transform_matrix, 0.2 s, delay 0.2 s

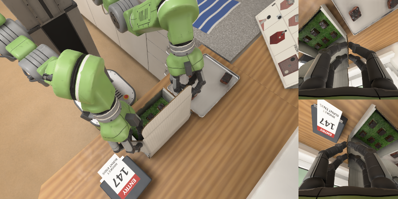R 662 -107 176, 34 1 -94, -54 82 -18, 0, tips 18 -8 146, 18 5 146, -18 7 147, -18 -6 147. L 661 122 176, 34 -1 -94, 53 82 19, 0, tips 18 5 147, 18 -9 146, -18 -7 147, -18 6 146. Base. Camera 771 -126 652, -33 26 -91, 69 72 -4
right matrix: -0.771 -0.539 0.340 0.662 -0.570 0.822 0.012 -0.107 -0.286 -0.185 -0.940 0.176; gripper: 0.000; thumb: 0.018 -0.008 0.146; index: 0.018 0.005 0.146; middle: -0.018 0.007 0.147; ring: -0.018 -0.006 0.147
left matrix: -0.773 0.533 0.344 0.661 0.565 0.825 -0.009 0.122 -0.289 0.187 -0.939 0.176; gripper: 0.000; thumb: 0.018 0.005 0.147; index: 0.018 -0.009 0.146; middle: -0.018 -0.007 0.147; ring: -0.018 0.006 0.146
base: 0.000 0.000 0.000

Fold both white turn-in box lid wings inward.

right matrix: -0.878 -0.274 0.393 0.650 -0.298 0.954 -0.001 -0.099 -0.375 -0.118 -0.919 0.172; thumb: 0.018 0.005 0.140; index: 0.018 -0.013 0.136; middle: -0.018 -0.014 0.135; ring: -0.018 0.014 0.136
left matrix: -0.880 0.265 0.394 0.649 0.290 0.957 0.004 0.113 -0.376 0.118 -0.919 0.171; thumb: 0.018 -0.010 0.139; index: 0.018 0.010 0.137; middle: -0.018 0.015 0.135; ring: -0.018 -0.013 0.136
